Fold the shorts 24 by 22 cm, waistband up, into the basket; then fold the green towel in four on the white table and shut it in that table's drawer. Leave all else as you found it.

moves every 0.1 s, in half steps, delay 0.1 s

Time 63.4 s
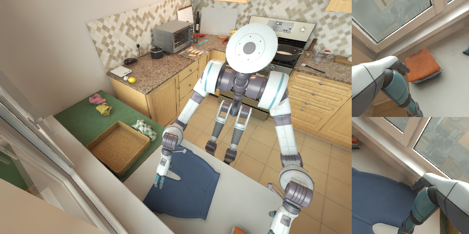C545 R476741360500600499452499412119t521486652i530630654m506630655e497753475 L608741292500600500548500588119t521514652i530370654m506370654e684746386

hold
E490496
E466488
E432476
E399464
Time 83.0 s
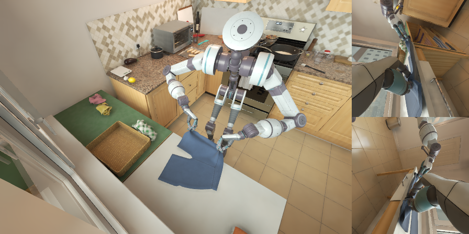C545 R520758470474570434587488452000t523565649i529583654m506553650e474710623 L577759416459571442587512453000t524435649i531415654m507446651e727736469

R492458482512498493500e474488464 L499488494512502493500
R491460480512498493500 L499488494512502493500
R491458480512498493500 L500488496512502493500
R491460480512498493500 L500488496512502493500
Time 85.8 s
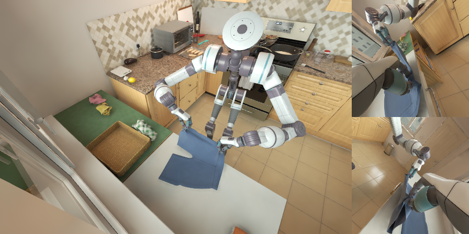C545 R508722443502598478587487453000t523565649i529583654m506553650e459711565 L575748409481598490587512453000t524435649i530415654m507446651e705728439

B541500500
B552500500
B559500500
B561500499
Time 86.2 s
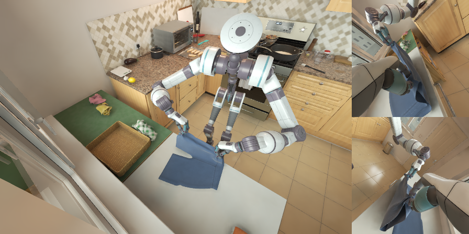C545 R501721430502598478587487453000t523565649i529583654m506553650e452711552 L567748396481598490587512453000t524435649i530415654m507446651e698728425

B559500499
B553500500
B544500500
B531500500
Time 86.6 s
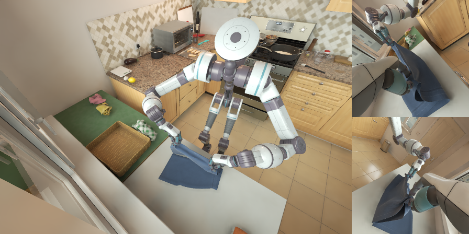C545 R488722407503598479587487453000t523565649i529583654m506553650e440711530 L555748373481598491587512453000t524435649i530415654m507446651e686728403

B516500500
hold
hold
hold
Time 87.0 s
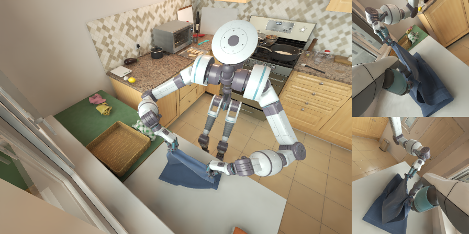C545 R484722399503598479587487453000t523565649i529583654m506553650e435711522 L550749365481598491587512453000t524435649i530415654m507446651e681728395

hold
hold
hold
hold
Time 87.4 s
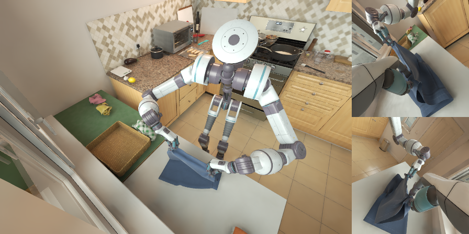C545 R484722400502598479587487453000t523565649i529583654m506553650e436711523 L551748366481598491587512453000t524435649i530415654m507446651e682728395

hold
hold
hold
hold
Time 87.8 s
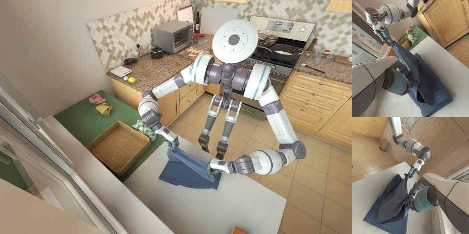C545 R484722400502598478587487453000t523565649i529583654m506553650e436711522 L551748366481598490587512453000t524435649i530415654m507446651e681728395

L500500500
hold
hold
hold
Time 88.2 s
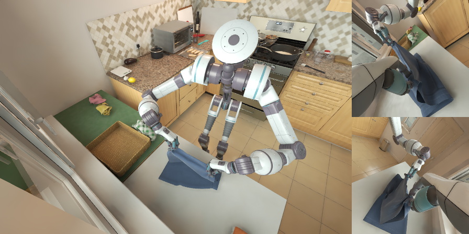C545 R484722400502598478587487453000t523565649i529583654m506553650e436711522 L551748366481598490587512453000t524435649i530415654m507446651e681728395

hold
hold
hold
hold
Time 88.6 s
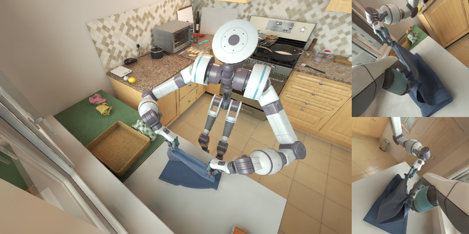C545 R484722400502598478587487453000t523565649i529583654m506553650e436711522 L551748366481598490587512453000t524435649i530415654m507446651e681728395

hold
R506496511502500499500 L508494510502500499500
R512492521505500497500 L513488520504500498500
R514490526505498497500 L516484525505502497500
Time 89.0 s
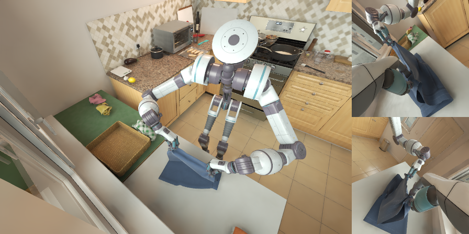C545 R485722400503598479587487452000t523565649i529583654m506553650e435711523 L551748367481598491587512453000t524435649i530415654m507446651e682728395

R514492526505498497500 L515484528505502497500
R514494526505500497500 L515486528505500497500
R516492525505500497500 L516488525505500497500
R516492525505498497500 L516488525505502497500
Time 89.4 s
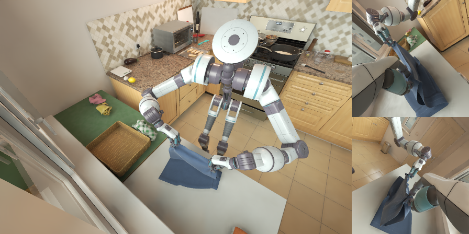C545 R488720406505598483587488452000t523565649i529583654m506553650e435709526 L555745373483598494587512453000t524435649i530415654m507446651e685726396

R515492528507498496500 L515488528507502496500
R515494528507498496500 L516490530507500496500
R515496528507498496500 L516492530507500496500
R516496530507498496500 L516494530507502496500
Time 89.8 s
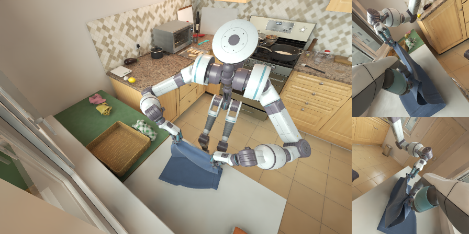C545 R491718412507599487587488453000t523565649i529583654m506553650e434708528 L558742379485599499587512453000t524435649i530415654m507446651e688725396

R515496528507500496500 L517492532507502496500
R515496528507500496500 L517492532507502496500
R517496527507498496500 L516494530507502496500
R510498518 L511496519
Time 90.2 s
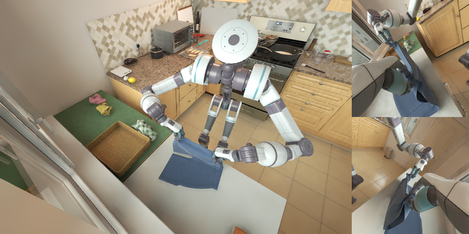C545 R495718419510599492587488453000t523565649i529583654m506553650e433707532 L562740386488599504587512453000t524435649i530415654m507446651e691723398

R503500505
R500500500502500499500 L500500500502500499500
hold
hold
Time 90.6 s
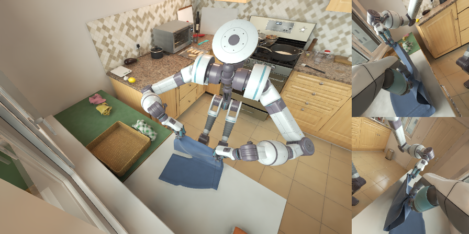C545 R496718421511599494587488453000t523565649i529583654m506553650e433706532 L563740389489599506587512453000t524435649i530415654m507446651e692723398

hold
hold
hold
hold
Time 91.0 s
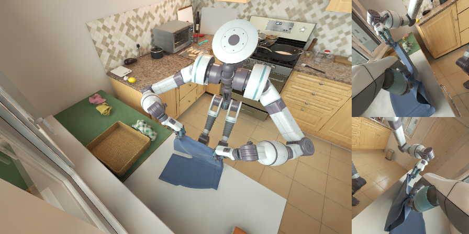C545 R496718421511599494587488453000t523565649i529583654m506553650e433706532 L563740389489599506587512453000t524435649i530415654m507446651e692723398

hold
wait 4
R494512489502500499500 L498510496502500499500
R488522479504500498500 L495518491504500498500
R486528474505500497500m500499500 L495522487505500497500
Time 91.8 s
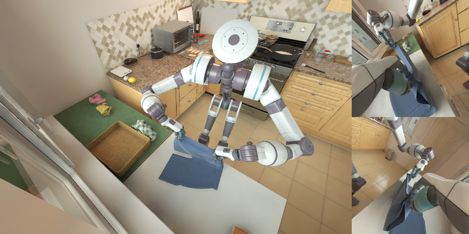C545 R496719420511599495587488453000t523565649i529583654m506553650e434707532 L563741388490599507587512453000t524435649i530415654m507446651e692723398

R487528473505498497500 L495520487505502497500
R486528475505498497500 L494520489505502497500
R486526475505500497500 L494518489505500497500
R486526475504500498500 L493516488505500497500
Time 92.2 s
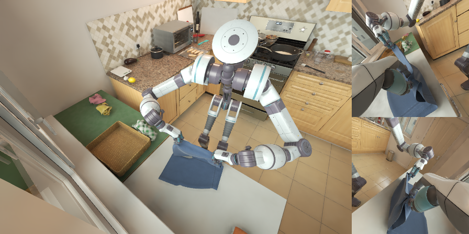C545 R493725414514599499587488453000t523565649i529583654m506553651e435710527 L562746386492599511587512453000t524435649i530415654m507446651e689725398

R486526475504500498500 L493516488504500498500
R488526475505500497500 L494516485505500497500
R488526475508500498500 L494514485507502496500
R488526475508498498500 L491514484507502496500
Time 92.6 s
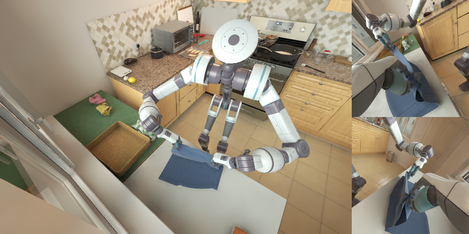C545 R490731409516599503587487453000t523565649i529583654m506553651e437713522 L561749383494599515588512453000t524435649i530415654m507446651e686726397

R486526475507498496500 L491514484507502496500
R486526475507500496500 L491512484507500496500
R486526475507500496500 L491512484507500496500
R486526475507498496500 L491512484507502496500
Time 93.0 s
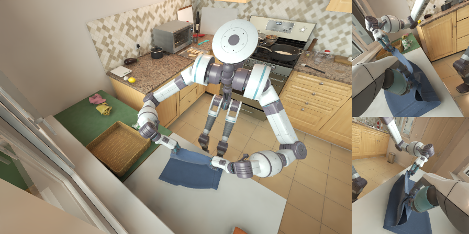C545 R488736404519598509587488453000t523565649i529583654m506553651e439716515 L559752380497598521587512453000t524435649i530415654m507446651e682728395

R488526475507498496500 L492512482507502496500
R487526473508500498500 L491512480507500496500
R487524473506500499500 L490512482507500496500
R486524474505500497500 L490512482507502496500
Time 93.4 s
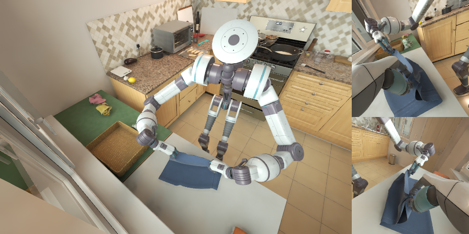C545 R485742398522596515587488453000t523565649i529583654m506553651e441718508 L557755376500597526587512453000t524435649i530415654m507446651e677728393

R488524475507498496500 L490510482507502496500
R487524473507498496500 L490510482507500496500
R486524471507500496500 L492512482506500494500
R486524474508500498500 L491512480506502494500
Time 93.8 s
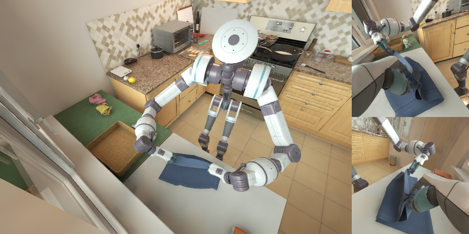C545 R482747393524595520587488453000t523565649i529583654m506553651e444719501 L556757373503595532587513453000t524435649i530415654m507446651e672729391

R486524474508498498500 L489510481509502495500
R485524472507498496500 L490512482509500495500
R486524471507500496500 L492512482507500496500
R486522471507500496500 L491512480507502496500i499514496
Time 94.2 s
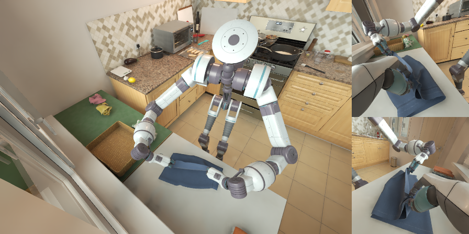C545 R479752387527593526587488453000t523565649i529583654m506553651e446720493 L554760369507593537588512453000t524435649i530415654m507446651e666729389

R485522469507498496500 L489510481507502496500
R484524470508498498500 L491510480507502496500
R485522469508500498500 L489512481509502495500
R485522469508500498500 L489512481509500495500
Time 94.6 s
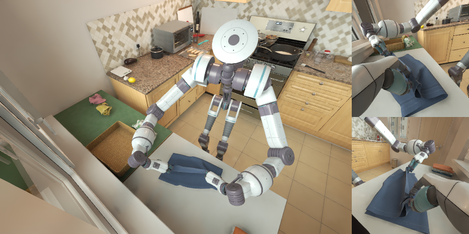C545 R476757381530590532587488453000t523565649i529583654m506553651e450719483 L552762365510590543587512453000t524435649i530415654m507446651e660729387

R485522469507498496500e515484448 L489510481507500496500
R483520468507498496500 L490510478507502496500
R485520472508498498500 L491512480506502494500
R492512482 L495508487
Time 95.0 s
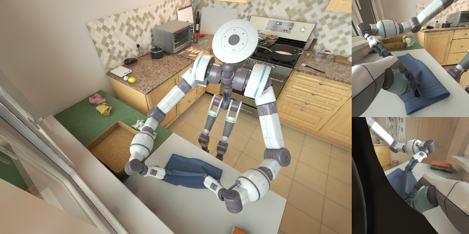C545 R473762374533587538587488453000t523565649i529583654m506553651e454716472 L550764361514587548587512453000t524435649i530415654m507446651e653729385

hold
L501498502500500500500
R499500503 L501498502
hold
